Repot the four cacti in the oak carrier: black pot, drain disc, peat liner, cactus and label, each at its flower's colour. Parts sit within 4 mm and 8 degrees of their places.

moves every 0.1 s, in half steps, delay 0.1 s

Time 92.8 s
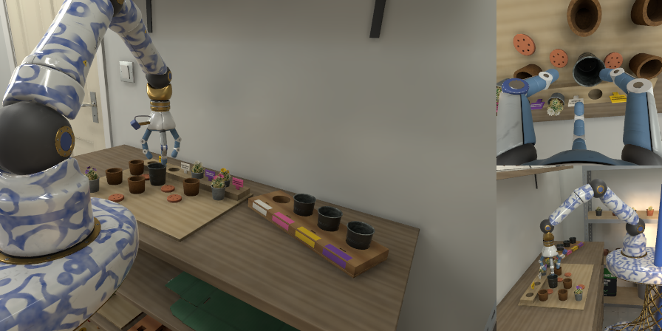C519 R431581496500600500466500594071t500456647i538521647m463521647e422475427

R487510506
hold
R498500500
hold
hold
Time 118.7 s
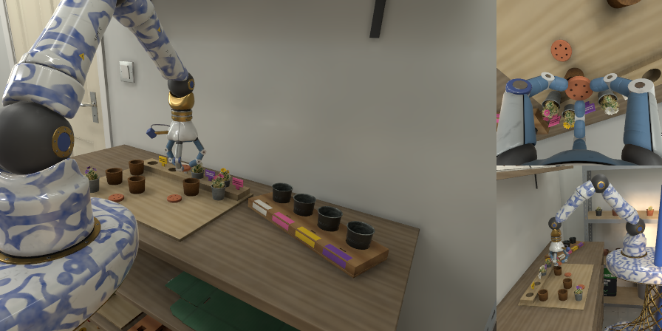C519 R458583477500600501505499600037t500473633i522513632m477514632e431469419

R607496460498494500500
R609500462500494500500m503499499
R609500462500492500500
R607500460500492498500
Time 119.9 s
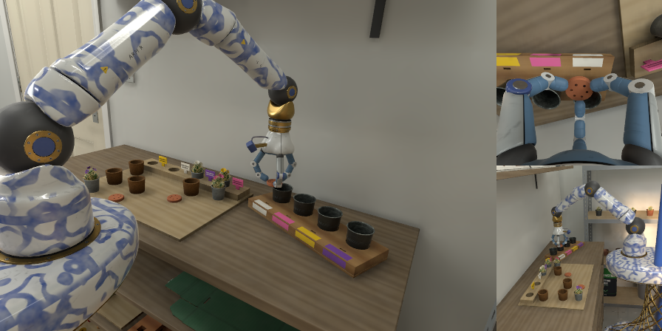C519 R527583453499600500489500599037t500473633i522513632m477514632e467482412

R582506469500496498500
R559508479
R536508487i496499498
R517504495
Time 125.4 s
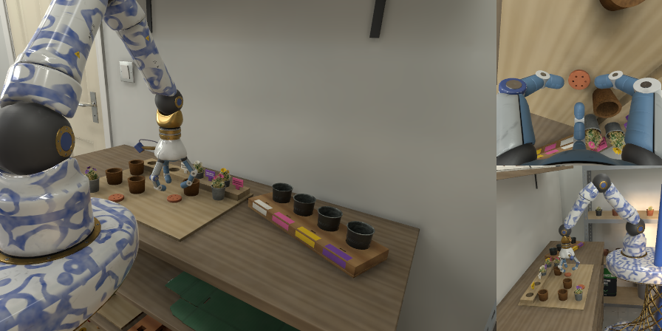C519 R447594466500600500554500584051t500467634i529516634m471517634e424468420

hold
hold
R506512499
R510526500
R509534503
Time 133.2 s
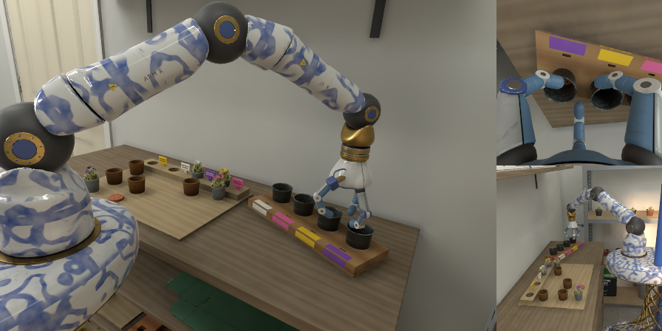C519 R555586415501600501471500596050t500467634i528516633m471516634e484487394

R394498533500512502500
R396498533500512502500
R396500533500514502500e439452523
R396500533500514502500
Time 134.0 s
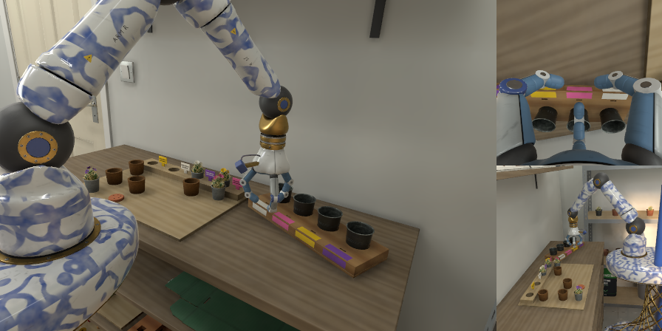C519 R511586430500600500491500600050t500467634i528516633m471516634e458467401

R398498533500518500500
R398500533500518502500
R396500533500516502500
R396500533500516502500
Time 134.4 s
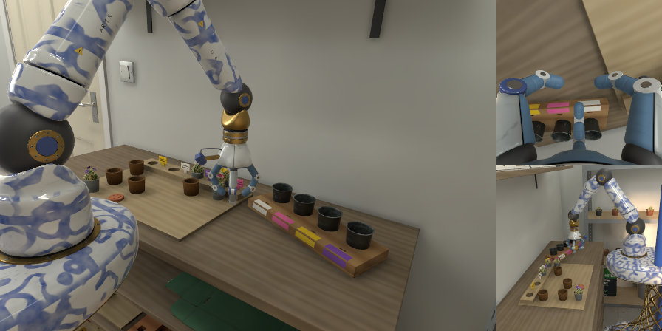C519 R489586437501600500504500600050t500467634i528516633m471516634e446462402

R398498533500518502500
R399500535500518502500
R397500535500516502500
R396500533500516500500
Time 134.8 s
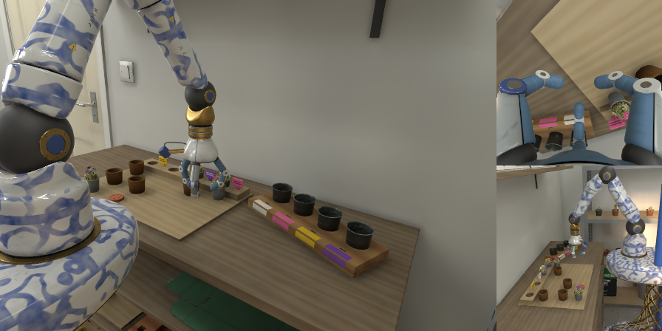C519 R467586444500600500516500599050t500467634i528516633m471516634e435459403

R396500533500516500500
R399500535500516502500
R399500535500516502500
R398502533500514502500
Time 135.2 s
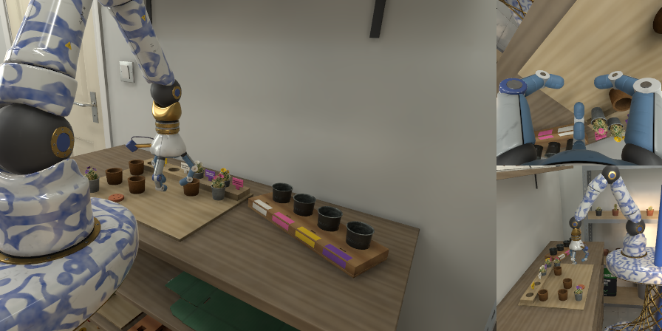C519 R445586451501600500528500596050t500467634i528516633m471516634e425458405

R398504533500514502500e448506514
R398506533500512502500
R397510535500512500500
R402516532502510500500
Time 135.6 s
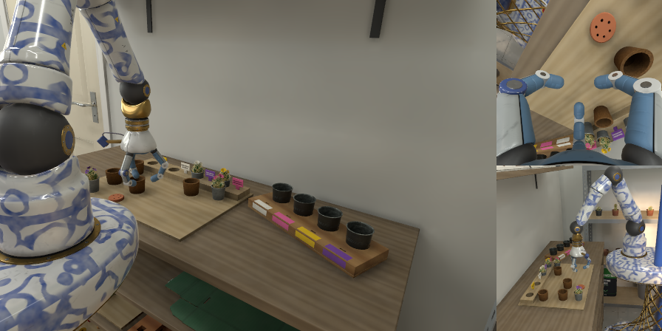C519 R423587458500600500537500593050t500467634i528516633m471516634e413460409

R414522528502508502500
R431526523500506502500
R454526516
R475524509
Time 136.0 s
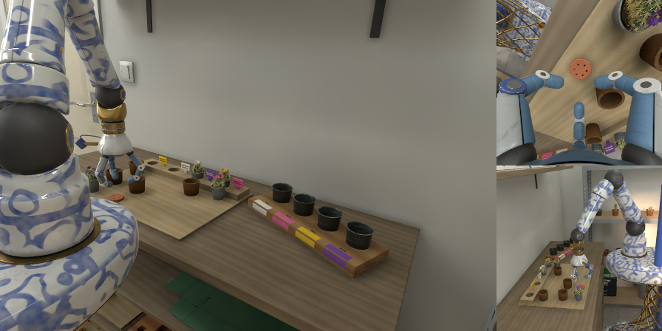C519 R408593463500600500541500591050t500467634i528516633m471516634e406465414

R492514501
R498506500
hold
hold
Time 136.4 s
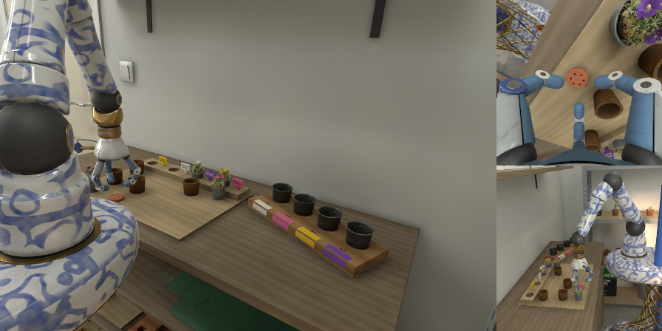C519 R406595463500600500541500591050t500467634i528516633m471516634e405466415

hold
R502512498
R501526496
R501534496
R502534498
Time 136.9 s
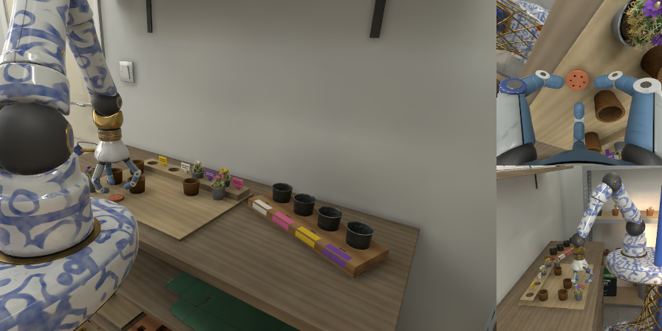C519 R407598463500600500541500591050t500467634i528516633m471516634e405468418

R502530500
R500522500
R500512500
hold
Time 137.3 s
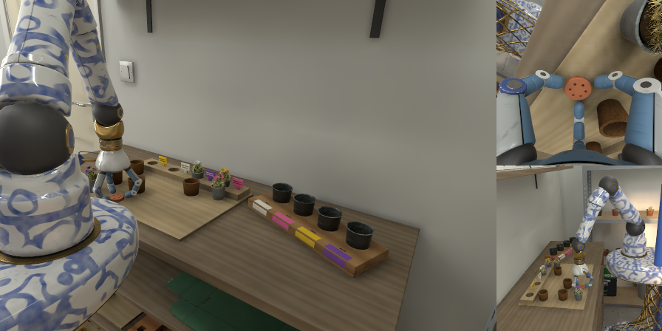C519 R407604463500600500541500591050t500467634i528516633m471516634e405471422

hold
Rt500503499i497499499m502499499
Rt500505499i496498499m504498499
Rt500505499i496498499m504498499
Ri495497500
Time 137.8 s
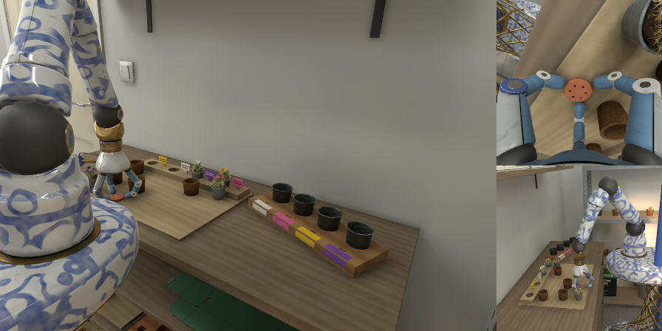C519 R407604463500600500541500591044t500470633i526515633m473515633e405471422

Rm505497500
Ri496497500
Rt500503500i500500499m501500500
Rt500504499i497499498m503499498
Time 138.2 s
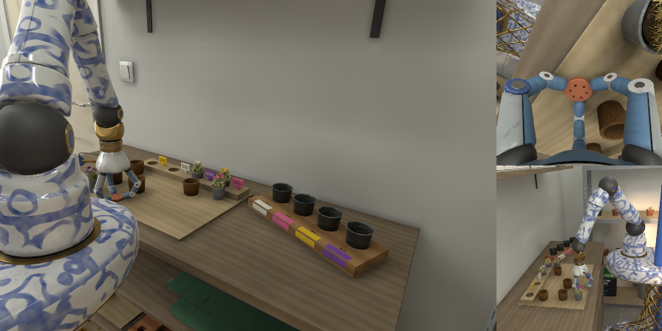C519 R407604463500600500541500591039t500472633i523513633m476514634e405471422

Rt500505498i495498497m505497497
Rm505497497
hold
hold
R502486500
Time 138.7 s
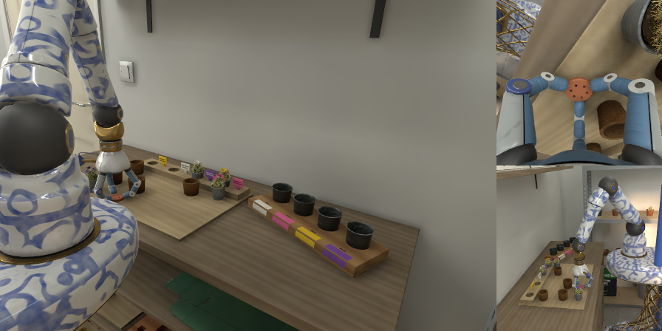C519 R407604463500600500541500591037t500473632i522513632m477514632e405471421

R504468497
R515450495
R533440492
R555442488500496500500
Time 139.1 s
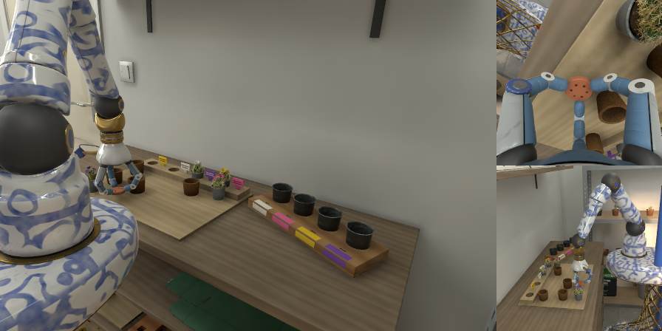C519 R410595462500600500541500591037t500473632i522513632m477514633e407465415

R574450483500494500500
R590460480500492500500
R599470476498492500500
R605480475498492498500
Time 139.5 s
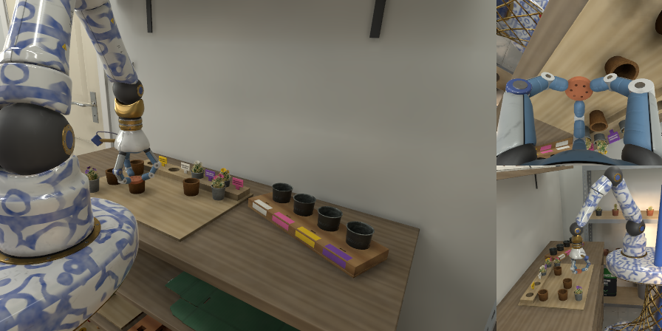C519 R428586458499600501536500593037t500473632i522513632m477514633e417460407

R608486476500490498500
R606490477500488500500
R605494475500488500500
R605498475500488498500
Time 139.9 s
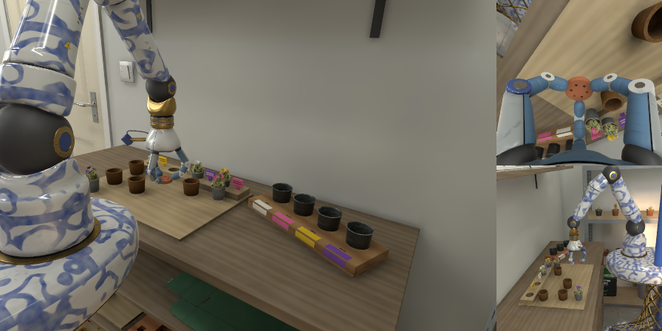C519 R451584453499600501528499596037t500473632i522513632m477514633e427459405

R607500475500486498500
R608500476498486498500
R608500476500486498500
R608500476500486498500
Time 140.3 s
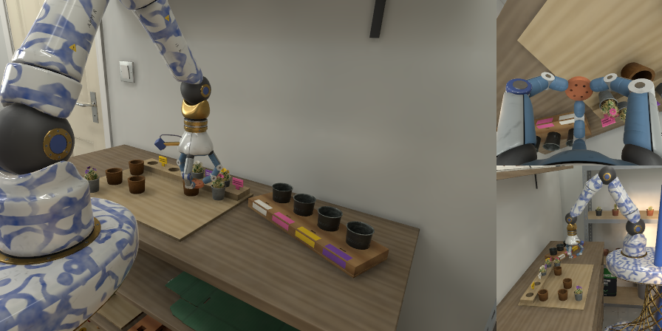C519 R474584448500600500518500598037t500473632i522513632m477514633e438461405

R607498475500486500500e548518506
R606498477500486500500
R606500477500486498500
R605500475500486498500
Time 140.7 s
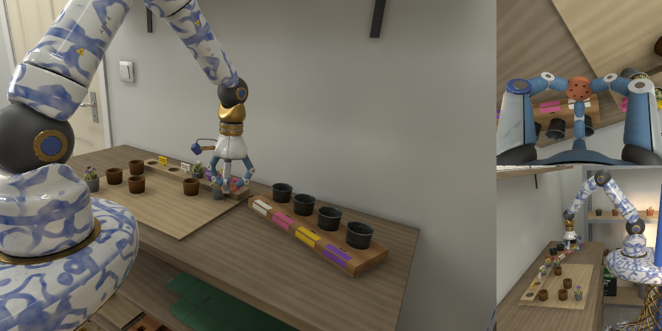C519 R496584443499600500508500600037t500473632i522513632m477514633e449465406

R607500475500486498500
R608500476500488498500
R608500476500488498500
R608500476500488500500
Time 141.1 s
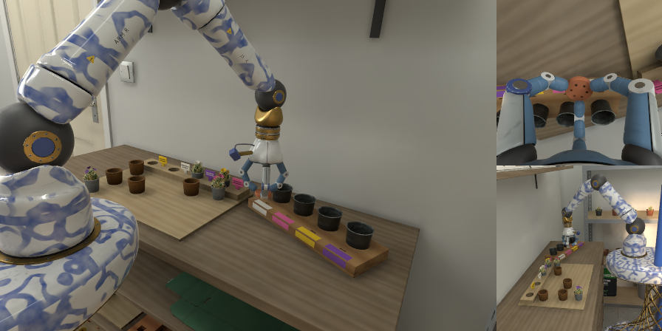C519 R519584437500600500498500600037t500473632i522513632m477514633e462472405

R606500477502488500500
R608500476502490498500
R603498475500492498500i496497499
R594500479500492498500
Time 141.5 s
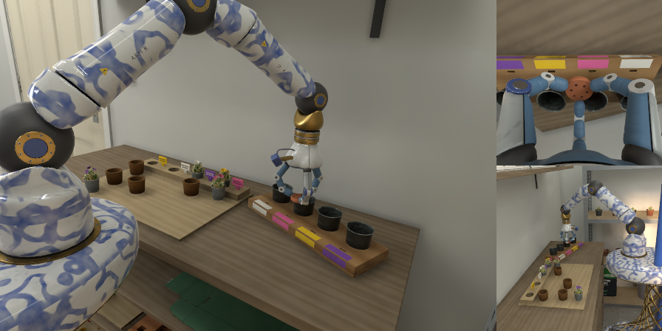C519 R541584432499600500490500600037t500473632i522513632m477514633e476483403

R580500483500494498500
R559500487
R537500491500498498500
R518500497
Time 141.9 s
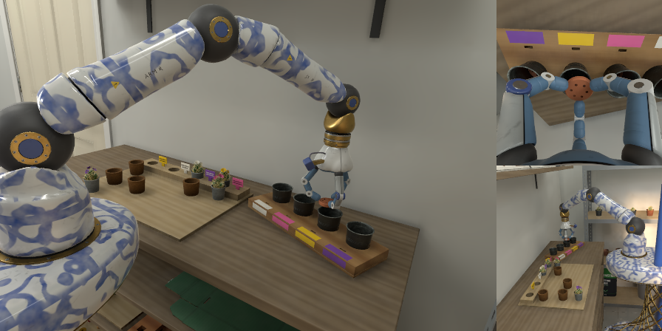C519 R555584429499600500487500599037t500473633i522513633m477514633e484492401

R508498499
hold
hold
hold
R500514500
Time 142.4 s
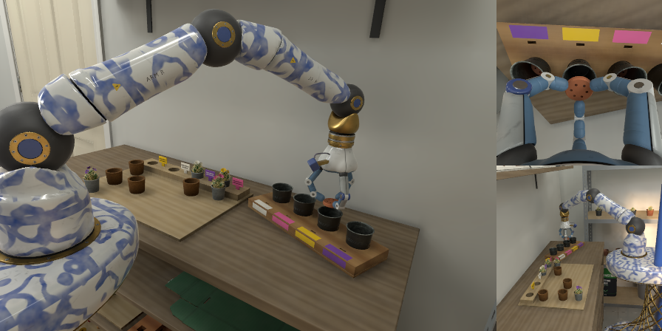C519 R556584429500600500487500599037t500473633i522513633m477514633e484493401

R502526500
R502530500
R500524500i497497498m503498498
R500514500t500501500i499499500m501499500
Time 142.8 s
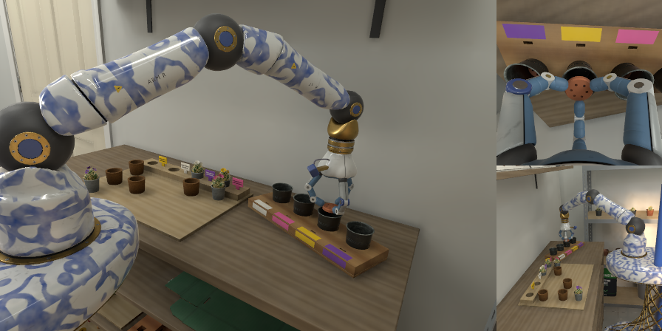C519 R556589429500600500487500599037t500473633i522513633m477514633e485496402

R500504500t500499500i501500500m499500500
Rt500498500i501501500m499501500
Rt500497500i502502500m498501500
Rt500495500i506503500m495503501
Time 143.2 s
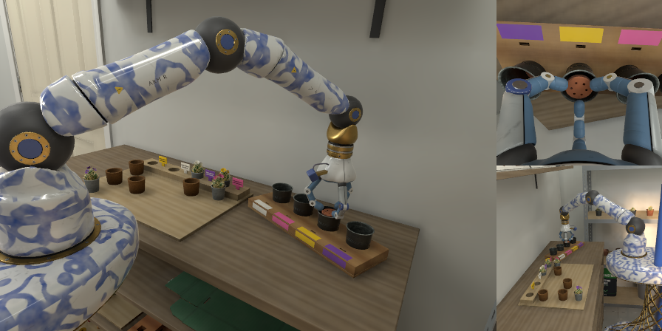C519 R556590429500600500487500599039t500472633i523513633m476514633e486496402

Rm496502500
Ri504502500
Rm498501500
R500494500m499500500
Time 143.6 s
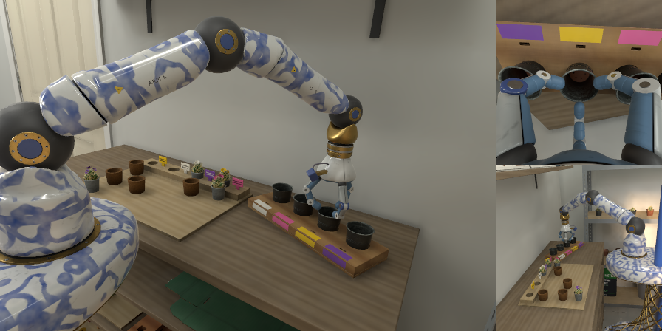C519 R556590429500600500487500599048t500468633i528516633m472516633e485496402

R500484500
R500474500
R500468500
R500472500
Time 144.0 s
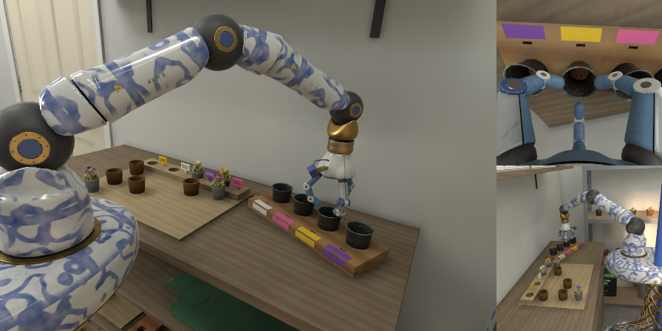C519 R556586429500600500487500599049t500468633i528516633m472516633e485494401

R500480500
R500490500
hold
hold
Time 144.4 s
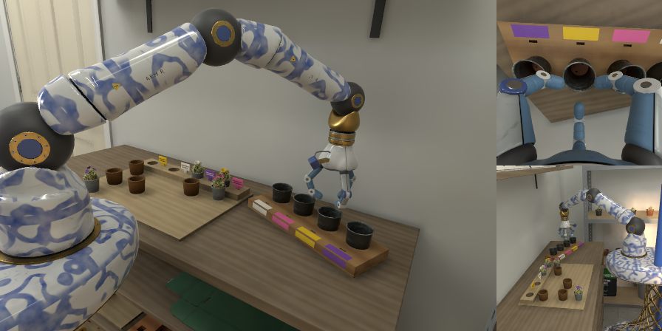C519 R556582429500600500487500599049t500468633i528516633m472516633e484493401

hold
Rt500498502i502501502m498501502
Rt500488510i511506510m489506510
Rt500471515i526515515m474515515
Rt500460512i535520512m465520512
Rt500464504i531518504m469518504
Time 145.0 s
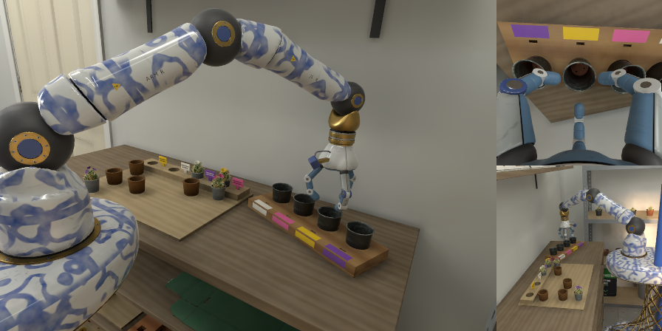C519 R556582429500600500487500599087t500449646i545526646m455526645e484493401

Rt500477499i520511499m480512499
hold
hold
hold
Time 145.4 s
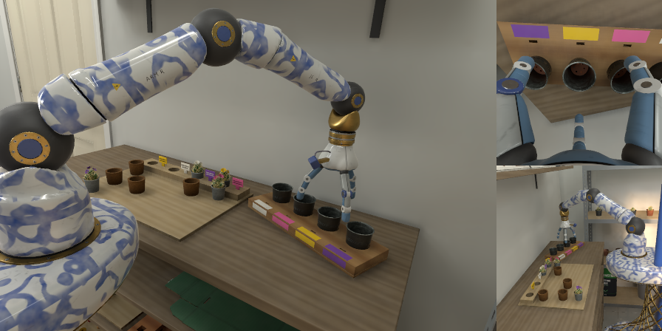C519 R556582429500600500487500599142t500419647i571541647m429541646e484493401

Rt500499500
R492496501
R479492508
R458490516t500507500i495497500m505497500
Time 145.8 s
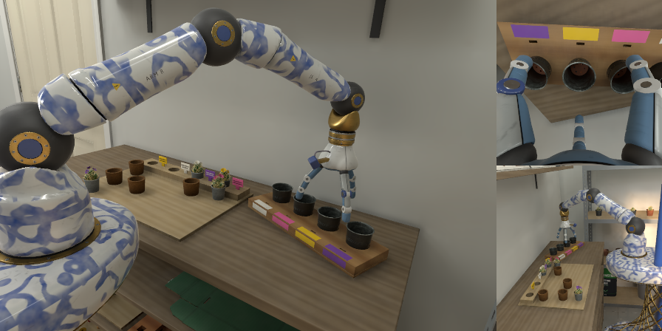C519 R555582429500600500487500599142t500418647i571541647m428541646e483491401

R438490526502498500500t500512500i490495500m510494500
R419492533t500512500i490495500m511494500
R407494535500498500500t500509500i491495500m510494500e440448519
R399496539498496502500t500506500i491495500m510494500
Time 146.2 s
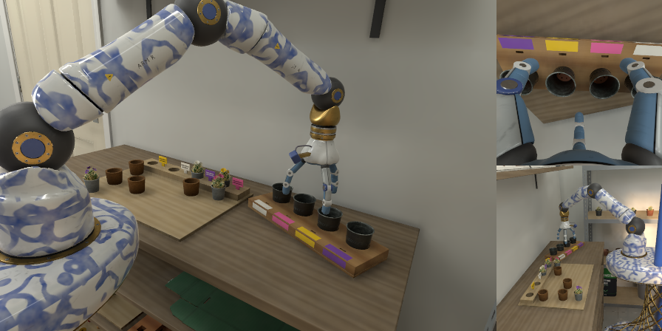C519 R541580435501600501486499599125t500430647i561536647m439535647e472480404

R398496541500496502500t500505500i490494500m510494500
R400496541500496500500t500505500i491495500m510494500
R398498541500496500500t500506500i491495500m510494500
R398500541500496502500t500507500i490494500m510494500
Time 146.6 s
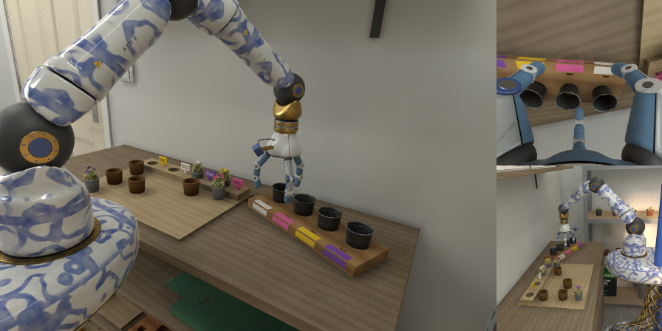C519 R519580444501600501483500599104t500437647i551529647m450528647e460471406

R398500541500496502500t500508500i490494500m510494500
R399498539498496502500t500508500i490494500m510494500
R399498539498496502500t500509500i490494500m505497500
R400500541500494502500t500509500i496497500m505498500
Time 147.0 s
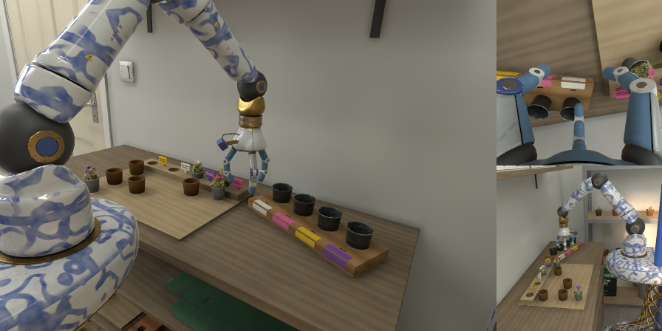C519 R497580452500600500480500598080t500446647i540523647m462522647e449466408

R400500541t500508500i496498500m504498500
R398500541500496500500t500511500
R398500541500494500500t500502499i494497499m505497499
R398500541t500502500i499499500m501500500
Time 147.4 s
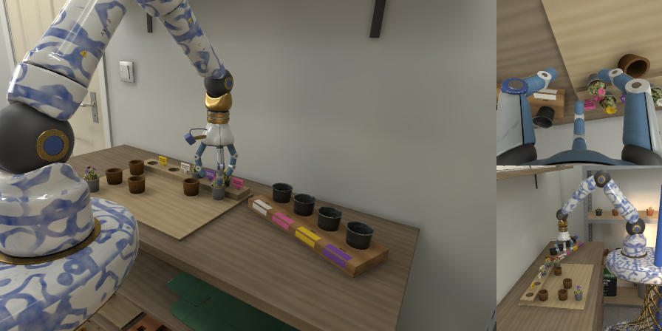C519 R476580461501600500477500597066t500457647i535520647m466520647e439464409

R400498541500496502500t500501500i499499500m501500500e454496514
R400500541500494502500t500506499i496498499m504498499
R398500541500494500500t500502500i501501500m499500500
R400500541500496500500t500502500i501501500
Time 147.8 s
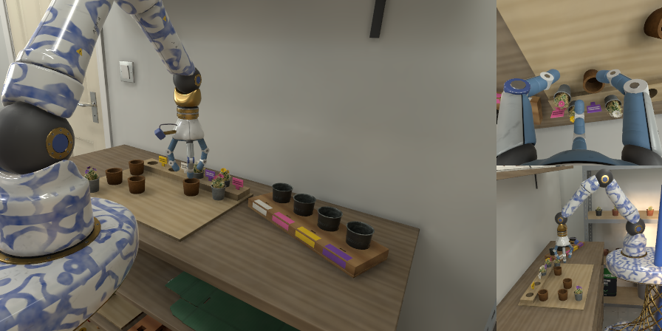C519 R454580469500600500473500596059t500460646i532518646m469518646e430463412

R400500541500496502500
R400500541500496502500
R400500541500496500500
R398502541500496500500
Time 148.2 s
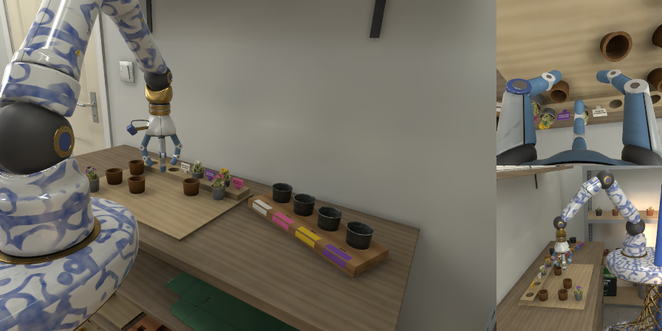C519 R433580478500600500471500596061t500461647i533519647m467519646e421465416

R398504541500496500500
R400506541502496502500
R400508541502496502500
R407512537
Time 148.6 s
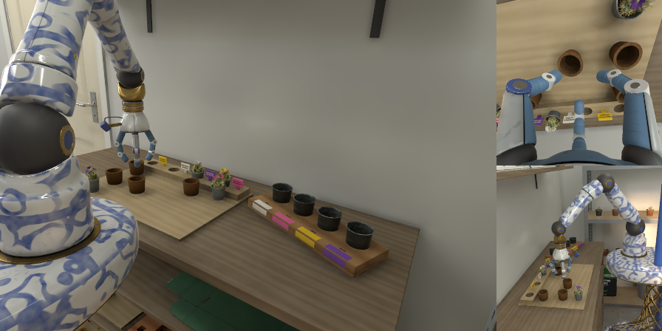C519 R411581487500600500468500595061t500461647i533519647m467519646e413470422

R417518533
R440522525
R464522515502498500500
R483516507
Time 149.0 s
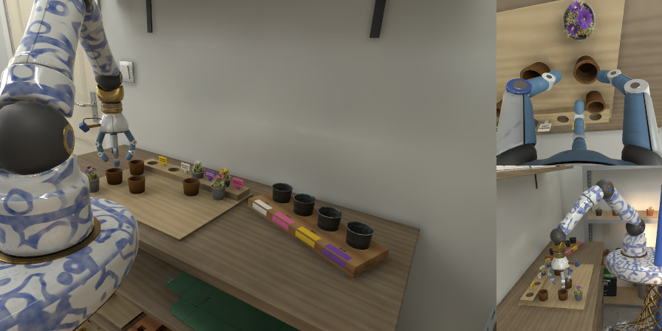C519 R395585493500600500467500594061t500461647i533519647m467519646e406476427

R494508503
R500502500500500502500
hold
hold
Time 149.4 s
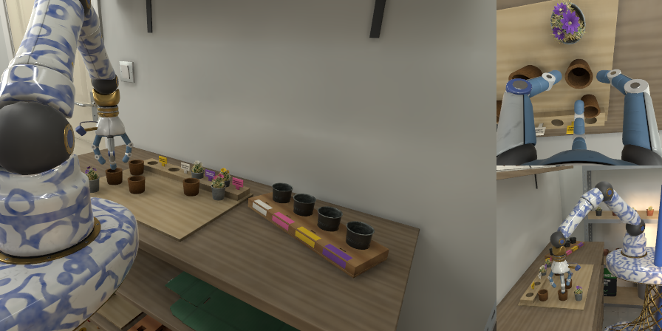C519 R394587493500600500467500594061t500461647i533519647m467519646e406476427

hold
R498510498
R496522499
R496528499
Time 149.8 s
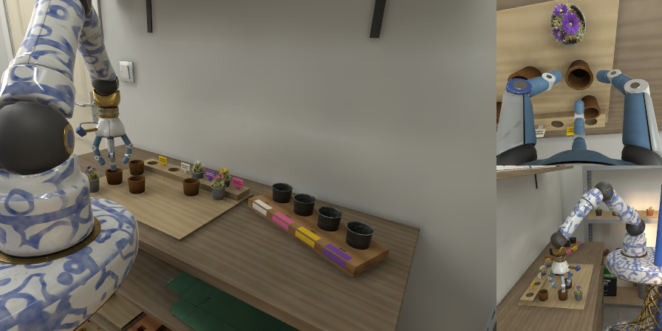C519 R394589493500600500467500594061t500461647i533519647m467519646e406477428

R498526498
R500522498
R500518500
hold
